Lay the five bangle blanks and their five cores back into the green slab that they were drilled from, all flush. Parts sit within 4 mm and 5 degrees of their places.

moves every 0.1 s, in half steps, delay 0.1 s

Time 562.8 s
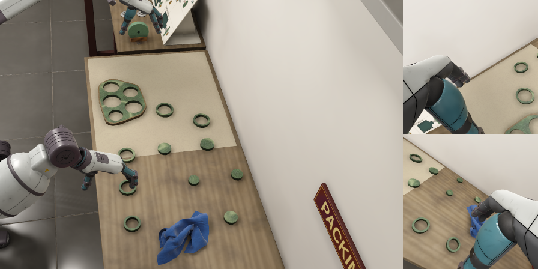C548 R458809462500600500597500523119t521486652i530630654m506630655e345812411 L468788631499600500403499477119t522514652i530370654m506370654e373783703

hold
Ri499500500m500498500
Ri497500500m500476498
Ri494500500m501446482
Ri493500499m502432454
Rm502450448
Rm502477461
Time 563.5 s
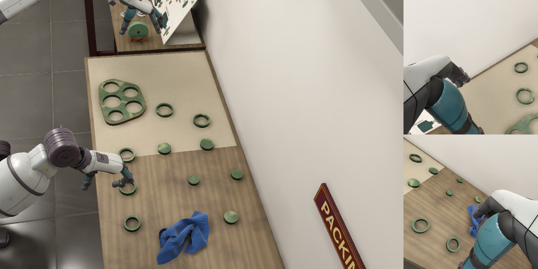C548 R458809462500600500597500523087t521486652i523626654m507560614e345812411 L468788631499600500403500477119t522514652i530370654m506370654e373783703

hold
Rm501498492
Rm500500494
Li499500500m500502500
Li497500500m500524498
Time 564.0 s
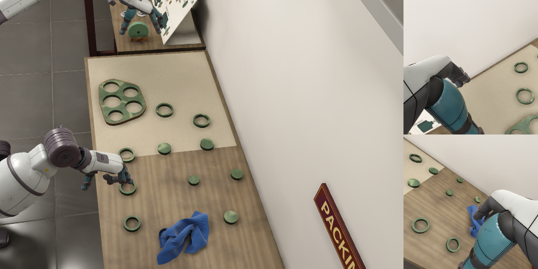C548 R458809462500600500597500523083t521486652i522625654m509554594e345812411 L468788631499600500403500477119t522514652i530370654m506370654e373783703

Li494500500m500553482
Li493500499m502567454
Lm503550448
Lm502523462
Lm501506484
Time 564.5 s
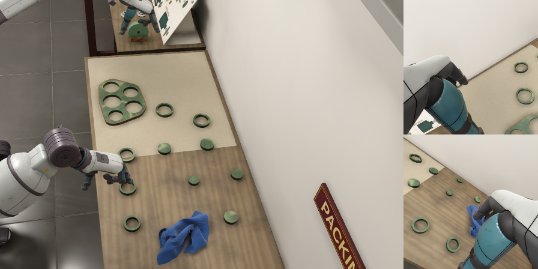C548 R458809462500600500597500523083t521486652i522625654m508555593e345812411 L468788631499600500403500477085t522514652i522374654m508442607e373783703

Lm500503491
Lm500501494
B505500500
B518500500
B534500500
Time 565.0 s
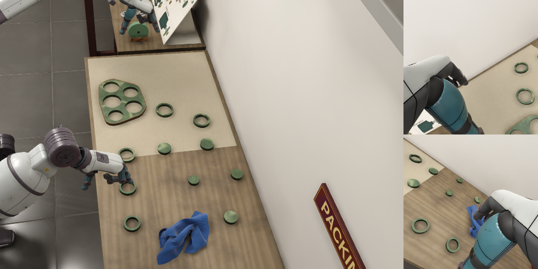C548 R460808463501600501597499523083t521486652i522625654m508555593e348812411 L470787632500600501403500477083t522514652i522375654m508446594e376783704

B544500500
B545500500
B537499500
B521499500
hold
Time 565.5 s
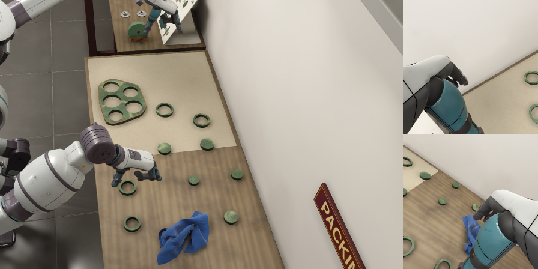C548 R482810468499600500597501524083t521486652i522625654m508555593e366812416 L492790637499600500403499477083t522514652i522375654m508446593e394783708

hold
hold
hold
hold
hold
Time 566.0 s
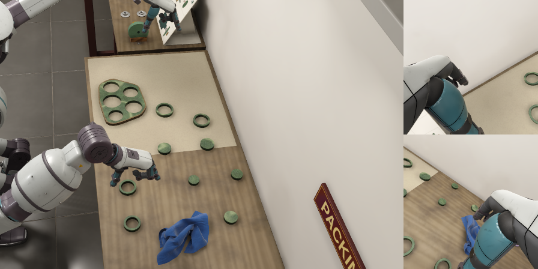C548 R480809468500600500597500524083t521486652i522625654m508555593e367812416 L491788637499600500403499477083t522514652i522375654m508446593e395783708

hold
hold
hold
hold
Rt500503501i499496500 L499506488500504500500t500497501i499504501
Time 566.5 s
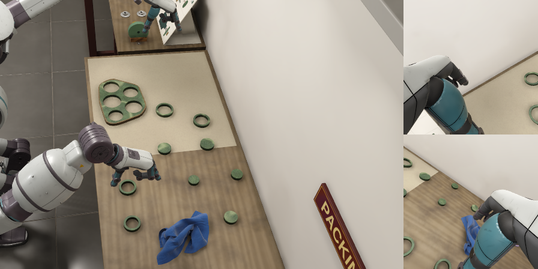C548 R480809467500600500597500523083t521486652i522625654m508555593e367812416 L490788636500600500403500477083t522514652i522375654m508446593e395782708

Rt500506501i499493500 L497510474500508502500t500494501i499507500
Rt500510501i499491500 L494516454500510502500t500490501i500510500
Rt500511501i500492499 L493522438500512502500t500489500i500509499
Rt500511500i500492499 L492530418500514502500t500489500i500509499e525510471
Rt500511500i500491500 L490536406500516502500t500489500i500509500e529510465
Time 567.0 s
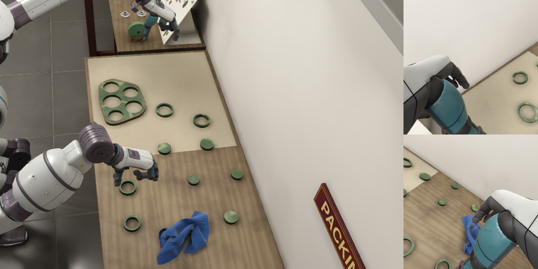C548 R480809467500600500597500523066t522498653i521613655m508555593e367812416 L489792625498600501401498486065t522502653i522387654m508446593e398784705

Rt500511500i500490497 L488540400500518502500t500489500i500510496e530510461
Rt500510499i501489491 L488540400500516502500t500490499i501511490e532512457
Rt500510493i502490485 L488540402500516502500t500490493i502510485e534516452
Rt501511487i503491484 L488540400500516502500t502489486i503509485e532512451
Rt502510483i502491489 L488542400500516502500t502489482i502509490e532516449
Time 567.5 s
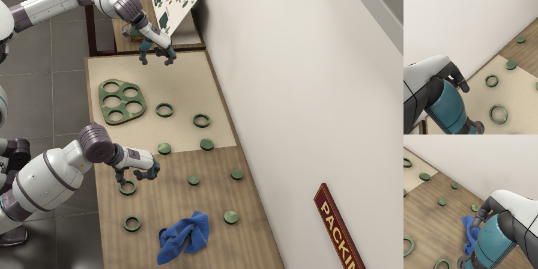C548 R480809467500600500597500523040t522515650i523596643m508555593e367812416 L486803598496600502400496501040t522485650i523404642m508446593e407787694

Rt502506487i502491495 L490540400498516502500t502494487i502510495e532516445
Rt501506492i501497499 L490542402498516502500t500494493i500503499e530516445
Rt500508496i500497500 L488540402500518502500t500493497i500503500
Rt500504500i500499500 L488542402500518502500t500497501
Rt500501502i501495499m500500498 L488542402498516502500i501505499m500500498
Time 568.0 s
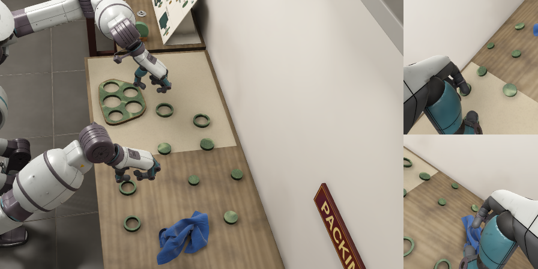C548 R480809468500600500597500523023t524527634i525587635m508555593e367812416 L483815571494600503402494517023t524473634i525413635m508446593e416791678

Rt500496500i500499500m500499500 L488544404500516502500t500499500i500501500m500500499e523520437
Rt500500499i500498500 L488546404500516502500t500496498i500501500e521518435
Rt500504498m500500501 L488544402498516500500t500495497i500503499e519520435
L490546404498516500500t500492497i501508497m500500497e517524435
Rt500502499i500499500 L490546404500516502500t500498500i500500501m500500501e513516433
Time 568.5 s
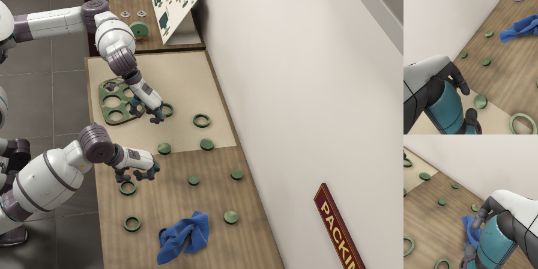C548 R480809467500600500597500523020t524529634i525584635m508554593e367812416 L480827544493600504406492532017t524469633i526417634m508446592e423797660

Rt501505498i501494498m500500498 L488548404500516502500e507486434
Rt500501500i500501500m500500501 L486548405500518502500i499495502e499456438
Rt500501500i500499500m500500501 L488548406498518500500e495444436
Rt500500501i500503501m500500501 L490552408498516500500e499480430
L490554410498516502500e503518430
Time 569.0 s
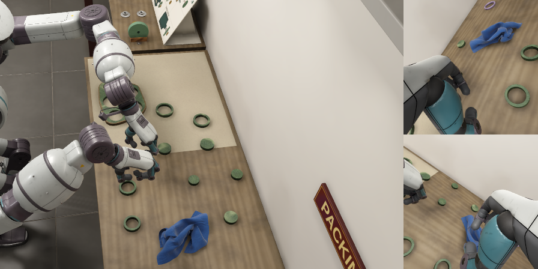C548 R480809467500600500597500523016t524532633i526583635m508554593e367812416 L477842516492599506413490548016t524468633i525416635m508446593e424790636

L490562412498516502500e505538428
L490564418500516500500e503542428
L491560432500514500500e500542444
L494550450498512500500e500548462
L497542472498510500500e501546482
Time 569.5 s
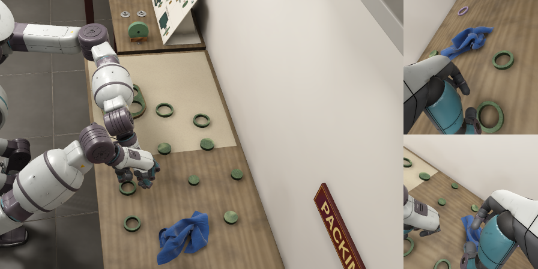C548 R480809467500600500597500523016t524533633i526584635m508554593e367812416 L475856497491599508420488559016t524468633i525416635m508446593e425799620

L499534488498510502500
L502516498
hold
hold
hold
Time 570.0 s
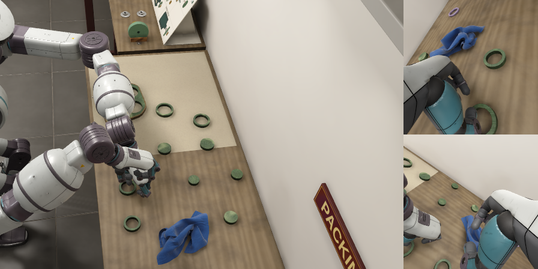C548 R480809468500600500597500524016t524532633i526584635m508554593e367812416 L475862494490599507424488563016t524468633i525416635m508446593e425806617

L500500500
L498504500
L496508500
L496510500
L496512500
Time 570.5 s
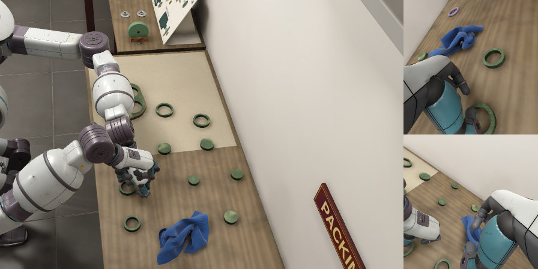C548 R480809467500600500597500524016t524532633i526584635m508554593e367812416 L474863494490599507424488563016t524468633i525416635m508446593e426807618

L496512500
L498512500
L500512500
L500512500
L500510500
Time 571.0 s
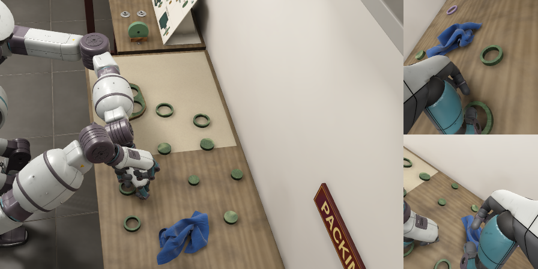C548 R480809467500600500597500523016t524532633i526584635m508554593e367812416 L474866494490599507424488563016t524468633i525416635m508446593e426808618

L500510500
L500512500
L500512500
L500512500
L500512500
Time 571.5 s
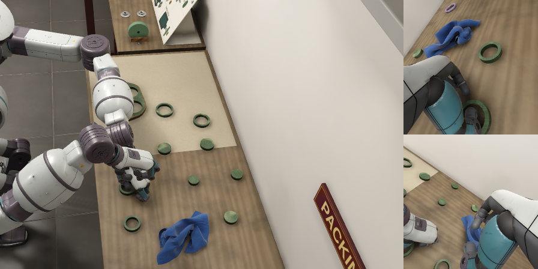C548 R480809467500600500597500523016t524532633i526584635m508554593e367812416 L474869494490599507424488563016t524468633i525416635m508446593e426811618

L500500500
hold
hold
hold
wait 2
L500500502498500492500i500501500
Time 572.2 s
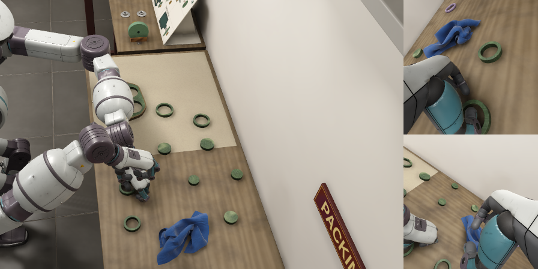C548 R480809467500600500597500523016t524532633i526584635m508554593e367812416 L474869494490599507424488563016t524468633i525416635m508446593e426811618

L500498502493500488500t500496500i501504500
L498498502494500492500t500495500i501505500
Li501505500
Li500505500
Li500505500
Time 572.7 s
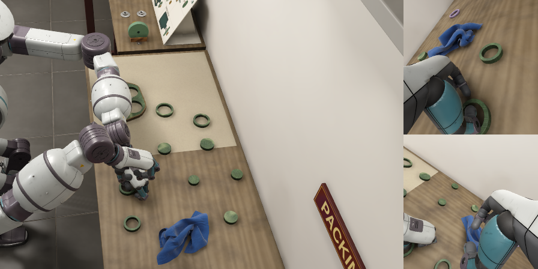C548 R480809468500600500597500524016t524532633i526584635m508554593e367812416 L474869494496600504423494564010t524464633i526420635m508446593e426811621

Lt500499500i500505500
Lt500498500i501505500
Lt500497500i501505500
Lt500496500i501505500
Lt500496500i500505500
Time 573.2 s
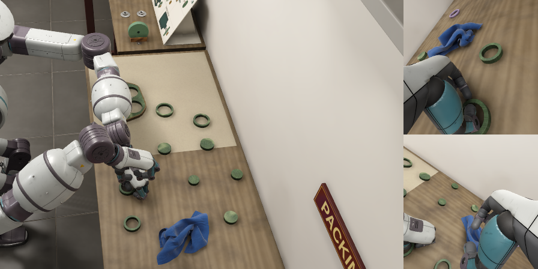C548 R480809468500600500597500524016t524532633i526584635m508554593e367812416 L474869494496600504423494564004t524461633i527428635m508446593e426811621

Lt500496500i500505500
Lt500496500i500505500
Lt500500499i500501500
Lt500495497i501505496m500500498
L500500500t501489494i502510493m500501496
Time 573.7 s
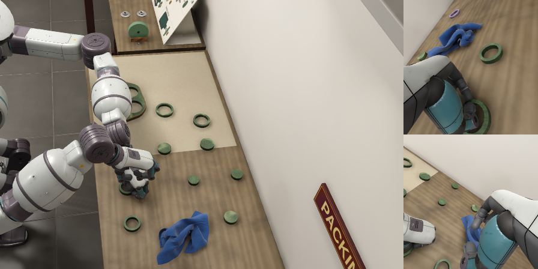C548 R480809467500600500597500523016t524532633i526584635m508554593e367812416 L474869494496600504423494564000t524458633i527433636m508446593e426811621

L500490504t502485492i503514491
L500480510500498498500t502486493m500500496
L499470528498496498500t502485493i503515491m500500496
L496466548498496498500m500500496e504476548
L495466572500494498500m500500496e503474568
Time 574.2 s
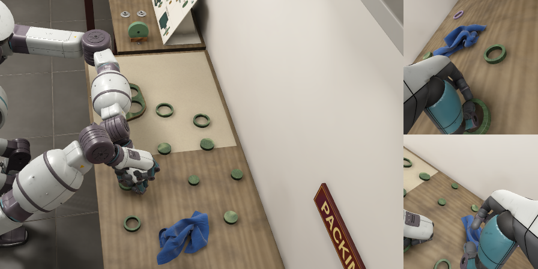C548 R480809467500600501597500523016t524532633i526584635m508554593e367812416 L474865498497600503422496562000t525456633i528433635m508446587e426809624

L494470588500494500500m501500496e500478586
L494476598498494500500e496484596
L494480602500494500500m500500496e492490598
L494486602500494500500e488492597
L494488602500494500500e484492595
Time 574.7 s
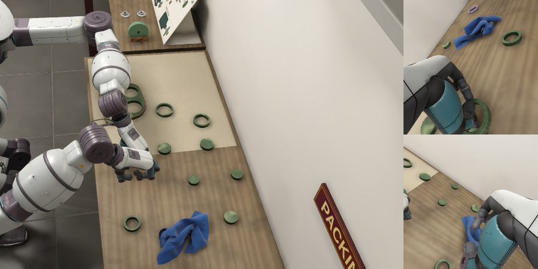C548 R480809468500600501597500524016t524532633i526584635m508554593e367812416 L472858524499600502418498557000t525456633i528433636m509446581e425804648

L494490602500494500500m500499498e478496599
L494492602500496500500e474494595
L494494604500496500500e470496593
L492496604500494500500e466500594
L492498602500494500500e462502592
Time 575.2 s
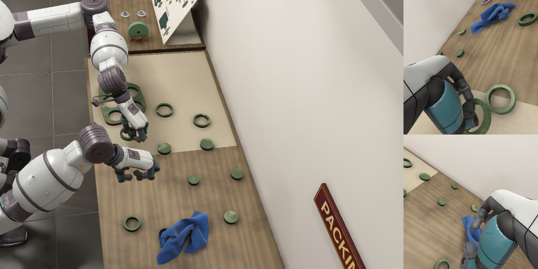C548 R480809467500600501597500524016t524532633i526584635m508554593e367812416 L469856552501600500415500553000t525456633i528433636m509445579e418802675

L494498602500494500500e458504590
L494498604500494500500e454502586
L494500604500494500500e450504584
L494502602500494498500e446504582
L494504602500494498500e441504581
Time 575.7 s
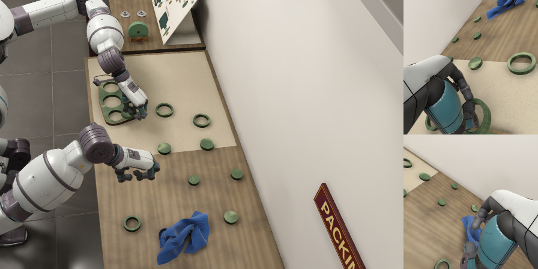C548 R480809467500600501597500524016t524532633i526584635m508554593e367812416 L467855583503600499412503548000t525456633i528433636m509445579e403804705

L494504602500494500500
L494506604500494500500
L492508604500494500500e433508569
L492510600500494500500e433504563
L494510586500494498500
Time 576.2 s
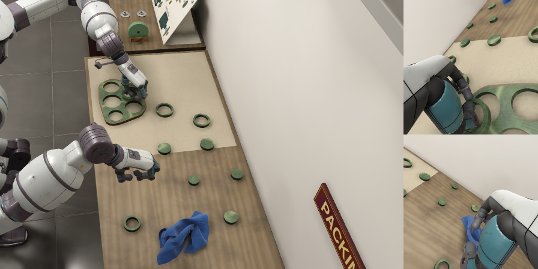C548 R480809468500600501597500524016t524532633i526584635m508554593e367812416 L465857608504600499410504543000t525456633i528433636m509445579e388807721

L497512568500494498500
L498514546
L499516528500498500500
L499510514
hold
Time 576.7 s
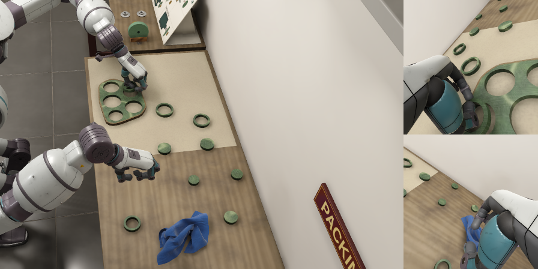C548 R480809467500600500597500524016t524532633i526584635m508554593e367812416 L464861622505600498408506540000t525456633i528433636m509445579e375810732

hold
hold
L502502498
L504506496500498498500
L504508496500498494500
L502508496500500494500
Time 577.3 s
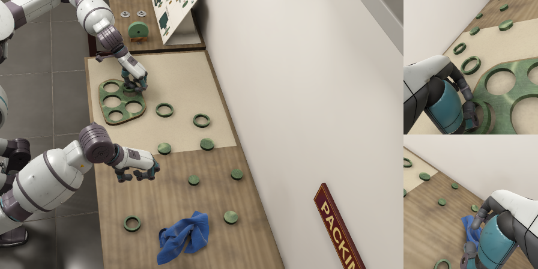C548 R480809467500600500597500523016t524532633i526584635m508554593e367812416 L465861622506600498408506539000t525456633i528433636m509445579e375811732

L502510496500500494500
L502510496
L502510498500500498500
L500510498e500498500
L500512500
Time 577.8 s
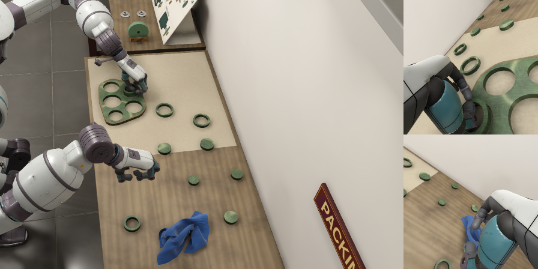C548 R480809467500600500597500523016t524532633i526584635m508554593e367812416 L465864621510599498408510539000t525456633i528433636m509445579e375813732

L500510500
L500508500
hold
hold
Lt502488495i502513492m500499500
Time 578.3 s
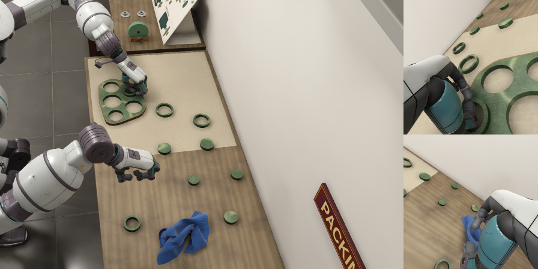C548 R480809467500600500597500524016t524532633i526584635m508554593e367812416 L465866621510599498409510539000t525456633i528433636m509445579e375813732

L500498500t501495498i501506497
Lt500501500i501500500m500501500
Li500499500m500501500
Lt500501500
L500498500t500501500i499498500
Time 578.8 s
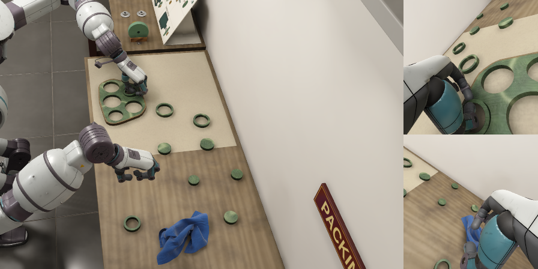C548 R480809467500600500597500524016t524532633i526584635m508554593e367812416 L465866621510599498409510539000t525458633i528432636m509445579e375813732

Lt500502500i500497500
L500494498t500506500i499492499m500500503
L500484490500502502500t500509500i499489500m500500507
L501476474t500509501i498489500m500500507
L502476450502504502500t500504500m500500508
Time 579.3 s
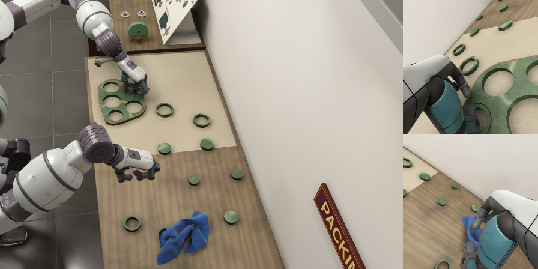C548 R480809468500600500597500523016t524532633i526584635m508554593e367812416 L465863620510600498409510540010t524465633i527423635m509446583e376813731

L503480428502504504500t499500500m500500507e556480454
L506484412502504504500t500498500m500500506e566478443
L506488400502504504500e571480433
L504492396502504504500t500499500m500500502e571488427
L504494396500504504500e567490423
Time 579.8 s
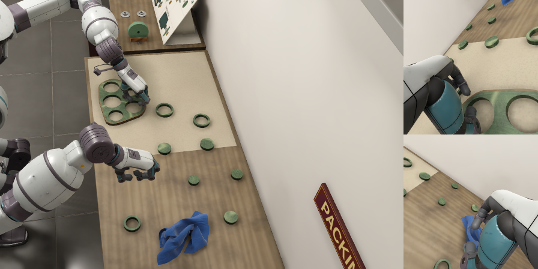C548 R480809467500600500597500523016t524532633i526584635m508554593e367812416 L467859595506600500410505544013t524466634i526418636m509446592e395807714

L504498398500504504500e563496421
L506500398502504504500e560494415
L504502396502504504500e556494413
L504504396500506504500e550494412
L504508398500506504500e546500410
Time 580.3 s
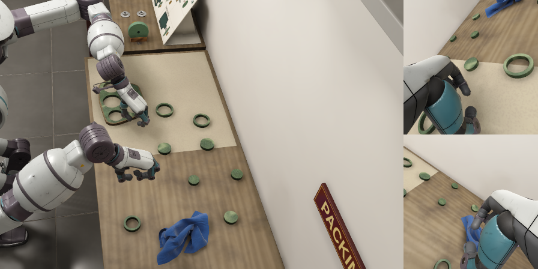C548 R480809467500600500597500523016t524532633i526584635m508554593e367812416 L468859569501600501412501547013t524465633i526418636m509446593e409805695

L504506398500504504500e542502408
L504510398500504504500e538504406
L504512400500504502500e532504409
L502516414500504502500e525508421
L503514432500504502500e517508437
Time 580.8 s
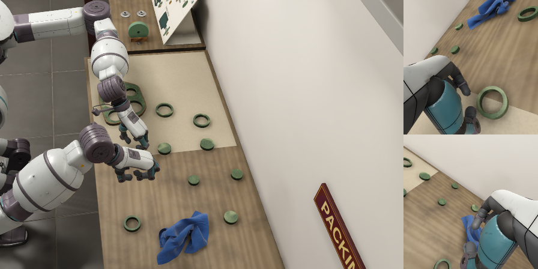C548 R480809467500600500597500523016t524532633i526584635m508554593e367812416 L469862542497600503414496551013t524465633i526418636m509446593e421806670

L502516454500504502500
L501516472
L499510488
L500504498500500500500
hold
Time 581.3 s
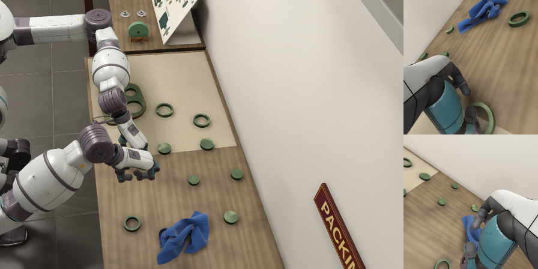C548 R480809467500600500597500524016t524532633i526584635m508554593e367812416 L470865533495600503415494552013t524465633i526418636m509446593e424808658

hold
R500508498500508500500 L502510502t500499500i500502500
R500516496500518502500 L502520502t500496500i500505500
R502528494502524502500 L500522500i500505500
R502538490502528502500 L500514500t500496500i501505500
R499550488500532504500 L500506500i501505500
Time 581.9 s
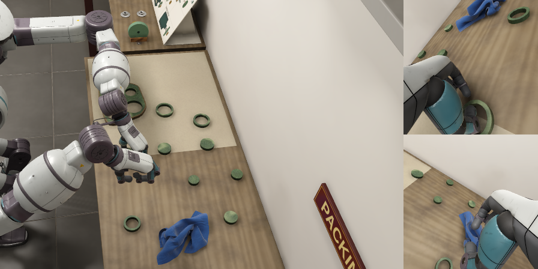C548 R480814466499600502600501510016t524532633i526584635m508554593e367817416 L470869533495600503415494552007t524462634i526423636m509446593e424810658

R499556486500534504500 Li501505500
R501560486500536504500 Lt500498500i500505500
R501562486500536504500 Lt500497500i500505500
R501562486500536504500 Lt500496500i500505500
R499562486500536504500 Lt500495500i501505500
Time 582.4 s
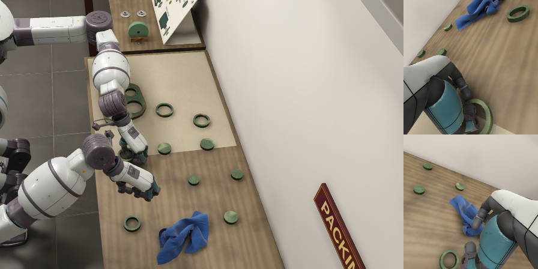C548 R480829463496600504597505476016t524532633i526584635m508554593e367826416 L470869533496600503415494552001t524459634i527430636m509446593e424810658

R499560486500536504500 Lt500495500i501504500
R499560486500536504500 Lt500498498i500503498
R501560486500534504500 Lt501493495i501508494m500500497
R501562486500534504500 L500500500t502487492i503513491m500501496
R499562484500536504500 L500490502500498500500t502485492i503514491
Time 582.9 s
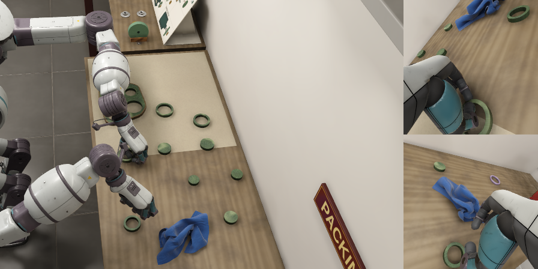C548 R481845459494600506585509448016t524532633i526584635m508554593e366828416 L470869533496600503415494552000t524456633i527433635m509446592e424810658

R499560486500536502500 L498478510498496498500t502485493i503515492m500500496
R499550488500532502500 L493468526498494498500m500500496e493476526
R500540490500530504500 L486462547500494498500m500500496
R500530494500526502500 L481462571500492498500i503514491m500500496
R500520498500520502500 L478470591500490498500e474480583
